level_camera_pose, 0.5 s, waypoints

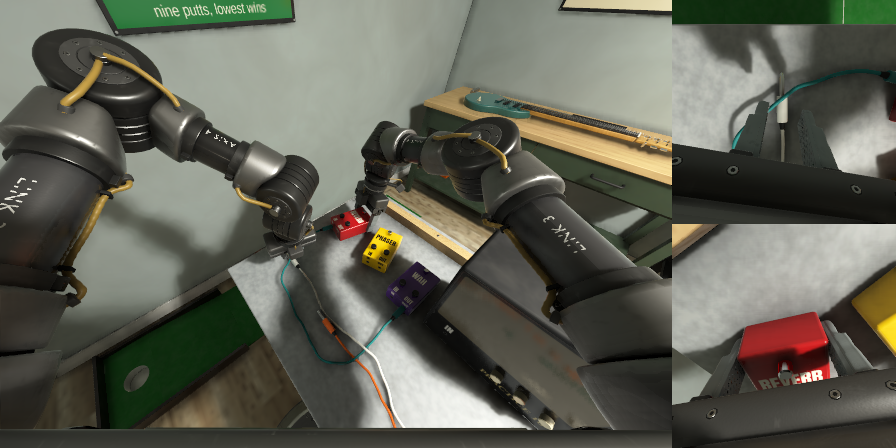R 90 528 524, -18 98 -8, 42 0 -91, 74. L -119 487 363, -15 94 31, 90 0 43, 32. Base. Camera 549, 0 72 69, 100 0 0
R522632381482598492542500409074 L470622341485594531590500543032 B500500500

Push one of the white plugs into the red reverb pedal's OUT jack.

R522633381481598491542500409064 L473625338481594528583500555026
